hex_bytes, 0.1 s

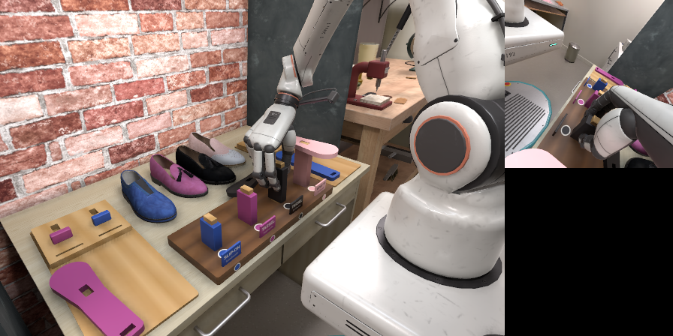R 65 408 678, 8 100 -4, -67 2 -74, 17, tips 22 46 176, 34 84 178, 9 84 177, -14 60 79, -31 60 73. Base. Camera 495, 0 48 88, 100 0 0

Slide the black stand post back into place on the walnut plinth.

800800800800800800DA97FF7F08017FE80F80180080E802800800800800800800800800800
